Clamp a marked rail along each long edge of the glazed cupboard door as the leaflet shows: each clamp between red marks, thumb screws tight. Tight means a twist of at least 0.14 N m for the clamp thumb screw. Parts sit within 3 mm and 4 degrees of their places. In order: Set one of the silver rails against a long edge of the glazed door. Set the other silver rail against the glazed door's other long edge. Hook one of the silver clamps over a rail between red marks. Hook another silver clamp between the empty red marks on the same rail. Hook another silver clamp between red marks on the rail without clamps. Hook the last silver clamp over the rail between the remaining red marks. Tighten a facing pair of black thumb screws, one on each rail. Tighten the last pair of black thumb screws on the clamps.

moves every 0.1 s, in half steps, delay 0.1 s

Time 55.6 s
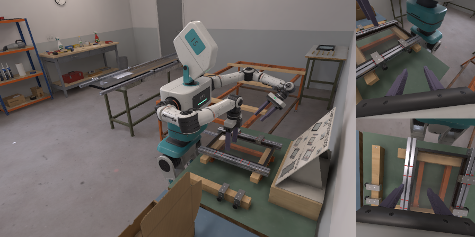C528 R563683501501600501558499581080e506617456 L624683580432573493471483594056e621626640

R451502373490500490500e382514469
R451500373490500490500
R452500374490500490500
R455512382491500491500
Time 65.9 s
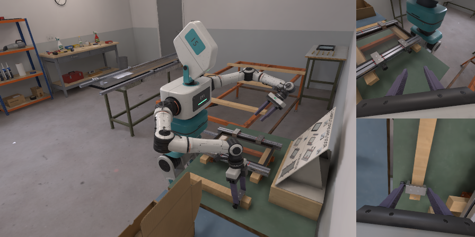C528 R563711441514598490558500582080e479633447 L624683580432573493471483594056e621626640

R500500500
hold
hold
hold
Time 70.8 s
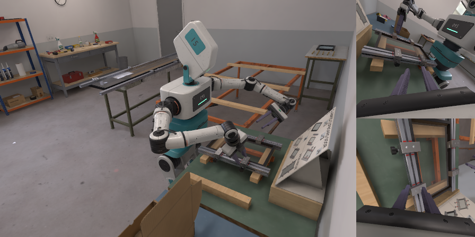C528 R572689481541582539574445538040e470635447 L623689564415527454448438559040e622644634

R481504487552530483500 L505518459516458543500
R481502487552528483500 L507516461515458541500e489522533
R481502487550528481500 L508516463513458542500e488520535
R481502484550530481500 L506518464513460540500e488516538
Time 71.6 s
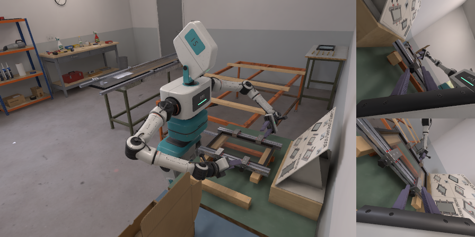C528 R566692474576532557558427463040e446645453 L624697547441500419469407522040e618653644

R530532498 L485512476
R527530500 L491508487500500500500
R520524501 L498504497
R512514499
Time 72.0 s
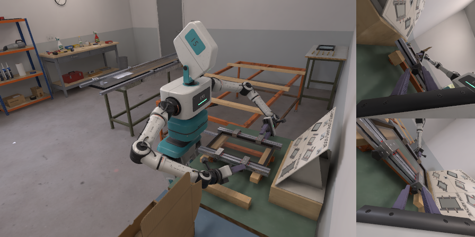C528 R572698474577529557557428460040e452649452 L622699544442500418470407521040e618654643

hold
R500500500
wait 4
R500500500500500500491 L500502500500500500491
R499500498500500500478 L501504502500500500478
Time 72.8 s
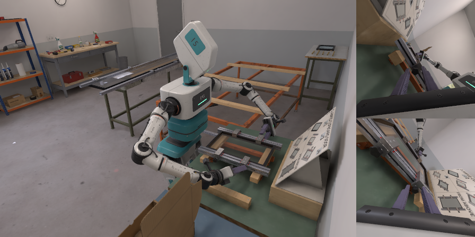C528 R572699474577529557557428460040e453650452 L622699544442500418469407521040e618654643

L500504500
hold
hold
R500502500503500505500 L500500500497500495500
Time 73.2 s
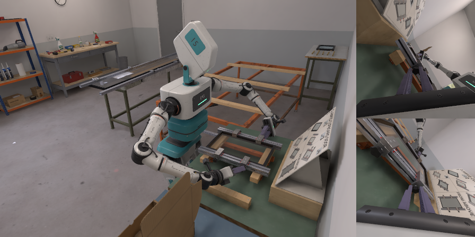C528 R572699474577529557557428460023e453650452 L622699544442500418470407521023e618655642

R500502500521500529500 L500500500479500471494
R500502500541500557494 L500500500459500443500
R500502500550500575500e563478482 L500502500448500427500e495510503
R500502500557500584500 L502502499443500416500
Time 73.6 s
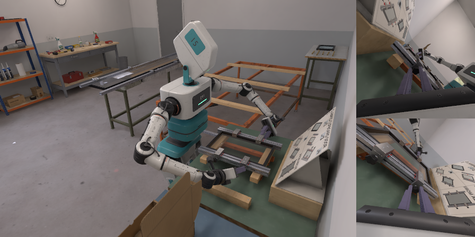C528 R572699474567538564574456448023e461647449 L622699544442500418445426539023e617656643

R500504500562502591500 L502500499438500409500
R500504500564502594500 L503500500437500408500
R500502500562502591500e619510509 L501500502437500412500e495512506
R499502498556502583500 L500500500442500418500
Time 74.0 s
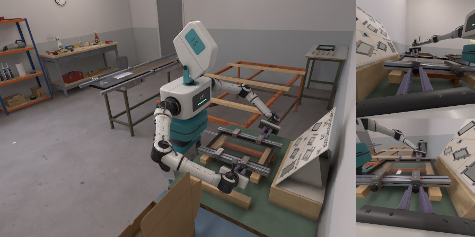C528 R572699474539539584577537447023e486648449 L622699544442500418418499558023e616660645

R500502497549502573510 L500500500450500425510
R500500500531500547508 L500500500468500452508
hold
hold
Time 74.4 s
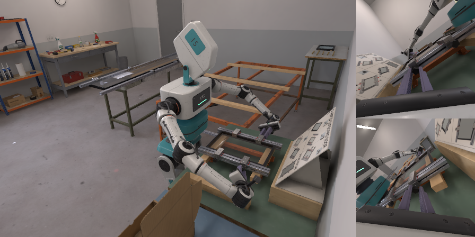C528 R572699474525526593551578465031e500653453 L622699544442500418429549550024e615662646

R500500497495502496500 L500498500502500503500
R499500498480500472500 L500500500519500526500
R500500500462500446500 L498500501539500555500e507486495
R498498501449500428500 L498498501549500573500
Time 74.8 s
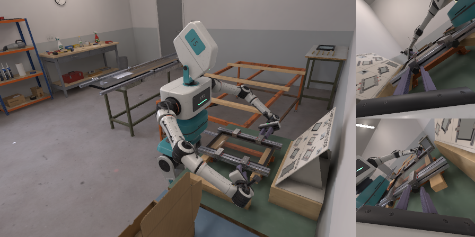C528 R572699474529531591561567458031e491649450 L622699544442500418424535554032e616660645

R499498498443500416500 L498498501556500583500
R499500498438500409500e381486494 L500502500564500590500e507482495
R500502500437500408500 L499500498566500593500
R500500500438500409500 L499500498564500590500
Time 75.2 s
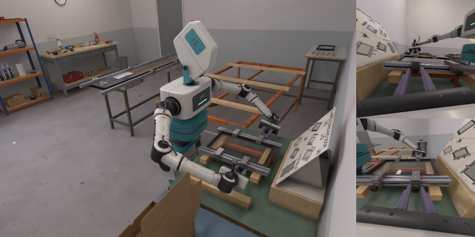C528 R572699474554542573582496443031e466646448 L622699544442500418425459553031e617657644

R500500500444500417500 L500500500559500583500e507484493
R500500500448500427487 L502500499553498575487
R500500500465500451500 L500500500533498550500
R500500500486500480500
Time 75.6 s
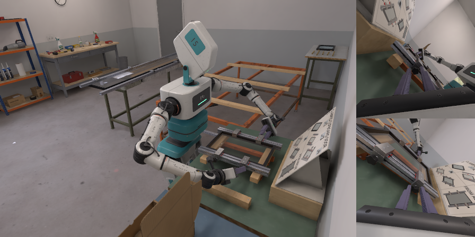C528 R572699474576531557560432458031e453650452 L622699544443500418466409524031e618655643

L501502502502500503500
hold
hold
R500500500501500502495 L500502500499500496494
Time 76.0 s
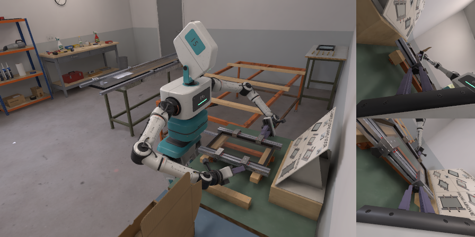C528 R572699474577530556557428460023e452650452 L622699544443500418470407522023e618655643

R500500500517500524500 L500502500483500473500
R500502500538500554500e541480485 L500502500463500445500
R503502500552500573500 L502502499451500427500
R500502500560500585500 L502502499443500416500e497510502
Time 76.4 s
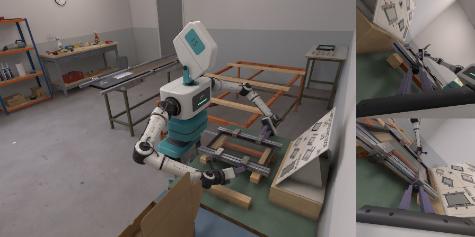C528 R572699474568537563573454449023e460647449 L622699544442500418447424538023e617657644

R500500500562500591500 L502502499438500409500
R500500500563500592500 L500500500436500406500
R500500500562502591500e619508506 L500502500437500408500
R500500500559502586500 L500500500441500414500e495510506
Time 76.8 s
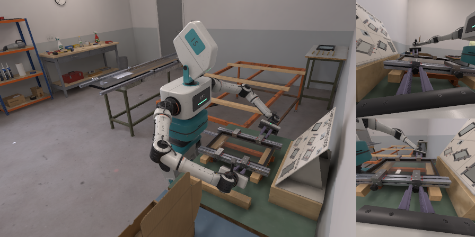C528 R572699474543541580580524445023e478647448 L622699544442500418419487557023e616659645

R502498499552500576510 L500500500447500425510
R502500499532500548508 L500500500466500453508
L500500500487500482500
R498500501502502503500 L500498500
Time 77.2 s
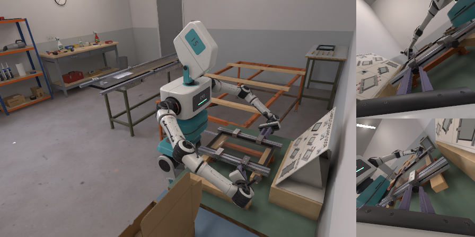C528 R572699474525526593552578464028e500652453 L622700544442500418429549550031e615662646

R498500501498502497500 L500500500502500503500
R502502499479500471500 L500500500521500529500
R500502497457500440500 L498498501543500560500
R500500497446500421500 L498498501556500578500e508478497
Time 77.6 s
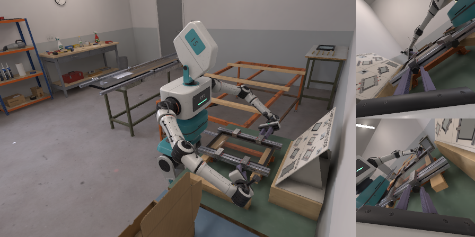C528 R572699474527529592557572460031e496651452 L622700544442500418425541553031e615661645

R499500498440500412500 L498498501560500588500
R502500499437500408500 L502498499562500591500
R500498500434502407500e389498506 L500500500566500593500
R500498500437500412500 L500500500563500588500
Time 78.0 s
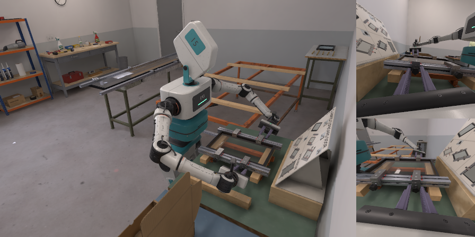C528 R572699474551542575582502443031e471646448 L622699544442500418424465554031e617658644

R500498500445500419500 L500500500557500580500e507484493
R500500500452500429487 L502500499550500570487
R499500498470500458500 L500500497531500544500
R499500498490500485500
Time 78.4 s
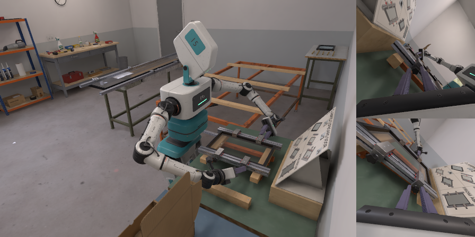C528 R572699474575532558561434456031e454649451 L622699544442500418463411526031e618655643

hold
hold
hold
R501500502503500505494 L500500500497500495494
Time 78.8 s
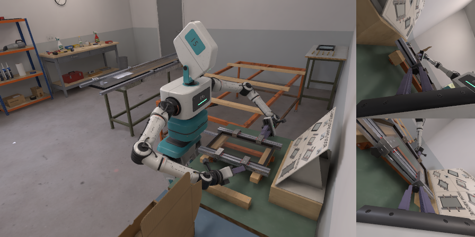C528 R572699474577529556557428460023e453650452 L622699544442500418469407522023e618655643

R501500502522498531500 L500500500478500469500
R501502502542498559500e546480485 L500502500458500441500e497506502
R500502500552500576500 L501502502447500425500
R500502500559500586500 L501502502441500414500
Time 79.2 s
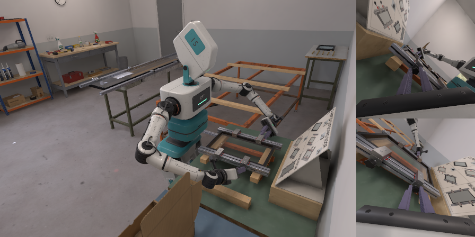C528 R572699474563540566577466446023e461646449 L622699544442500419439434544023e618656643

R500504500563502592500 L501502502437498408500
R500504500564502594500e616500498 L500502500434500407500e493514507
R500504500561502589500 L501502502437500412500
R503502500554502582500 L501502502445500419500
